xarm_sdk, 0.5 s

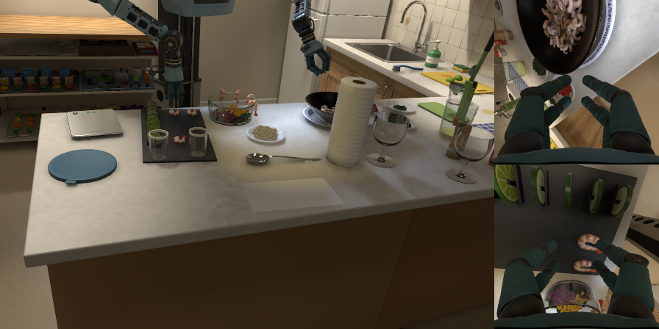R 298 -330 993, -2 5 -100, -92 39 4, 54, tips 19 -35 131, 19 35 131, -19 35 131, -19 -35 131. L 510 307 1073, 57 12 -81, -80 -13 -58, 15, tips 19 16 131, 19 -15 131, -19 -16 131, -19 15 131. Base. Camera 1549 -1264 1570, -59 65 -47, 71 70 9
right.set_servo_cartesian([298.0, -330.0, 992.7, 177.5, 2.3, -113.3])
right.set_gripper_position(412)
right.move_thumb(18.6, -35.0, 130.8)
right.move_index(18.6, 35.3, 131.4)
right.move_middle(-18.6, 34.5, 131.3)
right.move_ring(-18.6, -34.8, 130.9)
left.set_servo_cartesian([510.4, 306.9, 1073.1, -144.3, 1.3, -79.7])
left.set_gripper_position(112)
left.move_thumb(18.5, 15.7, 131.1)
left.move_index(18.6, -15.1, 131.2)
left.move_middle(-18.6, -15.7, 131.0)
left.move_ring(-18.6, 15.3, 130.8)
base.move(0.0, 0.0, 0.0)

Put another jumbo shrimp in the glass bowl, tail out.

right.set_servo_cartesian([268.7, -332.7, 975.8, 179.9, -0.1, -107.7])
right.set_gripper_position(414)
right.move_thumb(18.6, -34.8, 130.8)
right.move_index(18.6, 36.3, 131.4)
right.move_middle(-18.6, 34.9, 131.3)
left.set_servo_cartesian([510.8, 307.2, 1072.9, -144.3, 1.3, -79.7])
left.move_thumb(18.5, 16.0, 131.2)
left.move_index(18.6, -15.5, 131.0)
left.move_middle(-18.6, -15.8, 130.9)
left.move_ring(-18.6, 15.7, 130.7)
base.move(0.1, 0.1, 0.0)
